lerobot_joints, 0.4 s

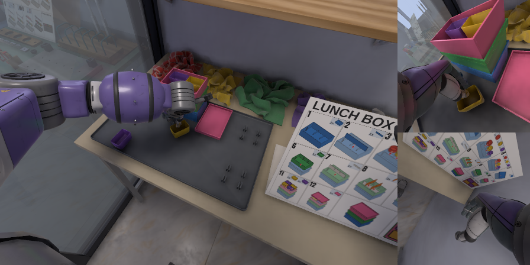R joints -12 147 23 132 114 -78 71, 261 -272 281, -79 -26 -55, 60 -48 -64, 46, tips 15 16 124, 21 78 125, 4 78 125, -12 79 122. L joints 75 49 -80 99 32 -87 112, 493 275 37, -4 -6 -100, -56 -83 7, 0, tips 15 -39 124, 24 -52 125, 7 -53 125, -10 -40 63. Torso joints 468. Base. Head 24 54. Camera 136 30 566, 54 24 -81, 41 -91 0
{"right_j1.pos": -12.4, "right_j2.pos": 146.6, "right_j3.pos": 22.7, "right_j4.pos": 131.9, "right_j5.pos": 114.0, "right_j6.pos": -78.5, "right_j7.pos": 70.9, "right_grip.pos": 48, "right_thumb_x.pos": 15.1, "right_thumb_y.pos": 16.4, "right_thumb_z.pos": 123.8, "right_index_x.pos": 21.0, "right_index_y.pos": 77.6, "right_index_z.pos": 125.4, "right_middle_x.pos": 4.1, "right_middle_y.pos": 77.7, "right_middle_z.pos": 125.0, "right_ring_x.pos": -12.4, "right_ring_y.pos": 78.6, "right_ring_z.pos": 121.8, "left_j1.pos": 74.5, "left_j2.pos": 48.7, "left_j3.pos": -80.2, "left_j4.pos": 98.9, "left_j5.pos": 31.6, "left_j6.pos": -87.4, "left_j7.pos": 112.2, "left_grip.pos": 0, "left_thumb_x.pos": 14.7, "left_thumb_y.pos": -39.4, "left_thumb_z.pos": 124.1, "left_index_x.pos": 24.1, "left_index_y.pos": -52.4, "left_index_z.pos": 125.3, "left_middle_x.pos": 6.7, "left_middle_y.pos": -52.7, "left_middle_z.pos": 125.4, "left_ring_x.pos": -9.8, "left_ring_y.pos": -40.2, "left_ring_z.pos": 63.3, "t1.pos": 467.7, "forward.pos": 0.0, "left.pos": 0.0, "turn_left.pos": 0.0, "pan.pos": 24.0, "tilt.pos": 54.0}

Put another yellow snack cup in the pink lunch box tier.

{"right_j1.pos": -12.4, "right_j2.pos": 146.6, "right_j3.pos": 22.7, "right_j4.pos": 131.9, "right_j5.pos": 114.0, "right_j6.pos": -78.5, "right_j7.pos": 70.9, "right_grip.pos": 48, "right_thumb_x.pos": 15.0, "right_thumb_y.pos": 16.7, "right_thumb_z.pos": 124.3, "right_index_x.pos": 20.9, "right_index_y.pos": 77.8, "right_index_z.pos": 125.4, "right_middle_x.pos": 4.0, "right_middle_y.pos": 77.6, "right_middle_z.pos": 125.1, "right_ring_x.pos": -12.5, "right_ring_y.pos": 78.7, "right_ring_z.pos": 121.7, "left_j1.pos": 75.7, "left_j2.pos": 49.8, "left_j3.pos": -78.8, "left_j4.pos": 101.6, "left_j5.pos": 33.0, "left_j6.pos": -89.9, "left_j7.pos": 111.4, "left_grip.pos": 0, "left_thumb_x.pos": 16.7, "left_thumb_y.pos": -55.8, "left_thumb_z.pos": 118.3, "left_index_x.pos": 22.1, "left_index_y.pos": -44.4, "left_index_z.pos": 122.3, "left_middle_x.pos": 5.8, "left_middle_y.pos": -44.5, "left_middle_z.pos": 121.1, "left_ring_x.pos": -9.8, "left_ring_y.pos": -40.2, "left_ring_z.pos": 58.7, "t1.pos": 467.7, "forward.pos": 0.0, "left.pos": 0.0, "turn_left.pos": 0.0, "pan.pos": 24.0, "tilt.pos": 54.0}
